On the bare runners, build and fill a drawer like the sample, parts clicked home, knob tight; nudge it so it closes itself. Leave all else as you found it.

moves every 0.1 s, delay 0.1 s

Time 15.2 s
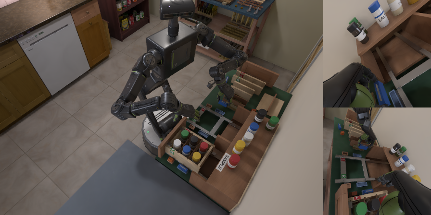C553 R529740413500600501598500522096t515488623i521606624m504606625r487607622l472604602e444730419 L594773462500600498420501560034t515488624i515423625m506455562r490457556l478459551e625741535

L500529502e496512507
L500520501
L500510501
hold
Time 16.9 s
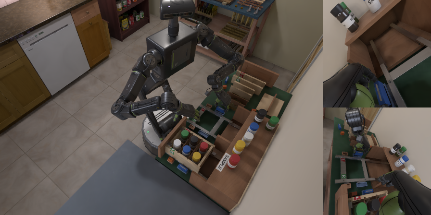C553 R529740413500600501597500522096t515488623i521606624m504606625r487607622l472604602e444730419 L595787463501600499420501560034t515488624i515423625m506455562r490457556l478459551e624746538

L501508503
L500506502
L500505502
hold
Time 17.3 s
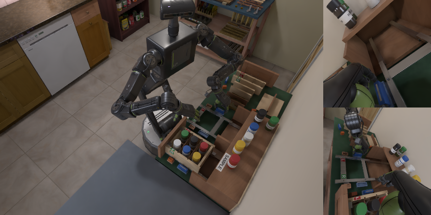C553 R529740413500600501597500522096t515488623i521606624m504606625r487607622l472604602e444730419 L595790463501600498420501560034t515488624i515423625m506455562r490457556l478459551e623748539

hold
L500499501
hold
L500500501t504467493i504531491
L500503501501500500500t505456487i506542484
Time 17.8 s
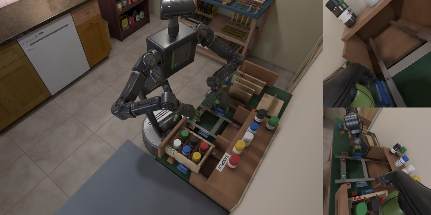C553 R529740413500600501597500522096t515488623i521606624m504606625r487607622l472604602e444730419 L595790463501600498420501560034t515488624i515423625m506455562r490457556l478459551e623748539

L500507501t505454485i506543482
L500509501t505453484i506545481
L500513502500500501500
L500516502
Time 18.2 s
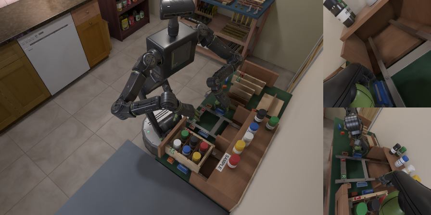C553 R529740413500600500597500522096t515488623i521606624m504606625r487607622l472604602e444730419 L595792463501600499420501560033t515487624i514423625m506455562r490457556l478459551e623748540

L500519502t504454485i507545482
hold
hold
L501513501
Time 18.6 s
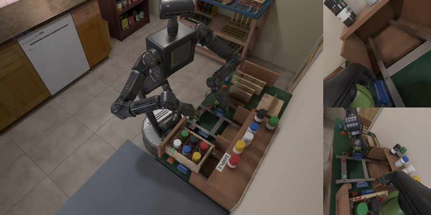C553 R529740414500600500597500522096t515488623i521606624m504606625r487607622l472604602e444730419 L595792463500600498420502559033t514486624i514422624m506455562r490457556l478459551e623749540

L501508501
L501504501e501498499
L500500501501500500500
L500500501
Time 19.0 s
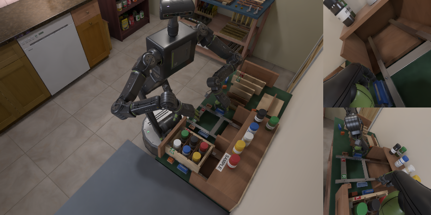C553 R529740413500600500597500522096t515488623i521606624m504606625r487607622l472604602e444730419 L595791463500600499419500559033t515486624i515422624m506455562r490457556l478459551e623748539

L500500501
R500499502
hold
Lt503464491i505536490
Lt501488499i501513499
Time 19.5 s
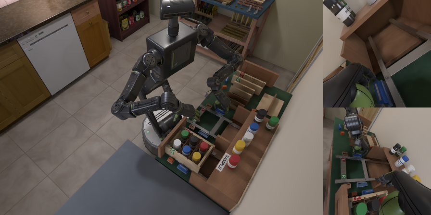C553 R529740413500600501597500522096t515488623i521606624m504606625r487607622l472604602e444730419 L595791463500600500419500559033t515486624i515422625m506455562r490457556l478459551e623748539

L500499501t500501500i499499500
L499499500t499500500
hold
Lt501490500i501506500m500502511r500503510l501502508
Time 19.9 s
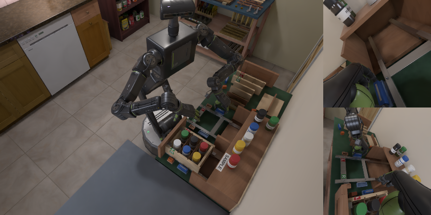C553 R529741413500600501597500522096t515488623i521606624m504606625r487607622l472604602e444730419 L595791463500600500419500559037t515489624i515420625m506455562r490457556l478459551e623748539

Lt502480498i502515499m500502509r500502508l501502506
Lt502472495i503524496m500500504r500501504l501501503
Lt502470494i503527494m500500497r500500497l500500498
Lr500500497
